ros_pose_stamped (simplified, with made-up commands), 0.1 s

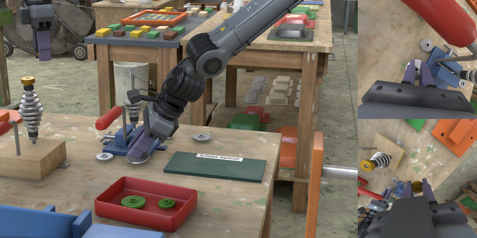R 345 -303 232, 0 0 -100, -73 -68 0, 27. L 416 -46 35, -2 -58 -81, -90 -34 26, 16. Base. Camera 1509 345 513, -91 -24 -33, -25 97 0
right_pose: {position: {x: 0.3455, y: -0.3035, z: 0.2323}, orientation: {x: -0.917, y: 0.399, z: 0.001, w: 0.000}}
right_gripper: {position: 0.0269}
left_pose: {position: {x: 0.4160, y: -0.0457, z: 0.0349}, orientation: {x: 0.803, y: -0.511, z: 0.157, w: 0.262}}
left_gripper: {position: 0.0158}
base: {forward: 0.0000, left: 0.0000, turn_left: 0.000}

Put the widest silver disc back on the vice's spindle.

right_pose: {position: {x: 0.3456, y: -0.3034, z: 0.2325}, orientation: {x: -0.917, y: 0.399, z: 0.001, w: 0.000}}
right_gripper: {position: 0.0000}
left_pose: {position: {x: 0.4277, y: -0.0383, z: 0.0358}, orientation: {x: 0.795, y: -0.521, z: 0.192, w: 0.243}}
left_gripper: {position: 0.0119}
base: {forward: 0.0001, left: 0.0000, turn_left: 0.000}
